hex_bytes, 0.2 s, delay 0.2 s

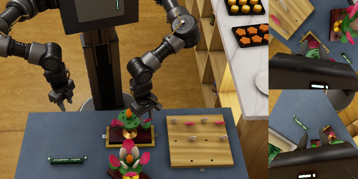R -311 1117 822, 1 100 0, 49 -1 87, 38. L 33 1190 789, 12 98 -16, -83 1 -56, 37. Base. Camera 1382, -1 78 63, 100 2 0

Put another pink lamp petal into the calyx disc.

800800800800800800A827C381B89D8088097E6B3A800800800
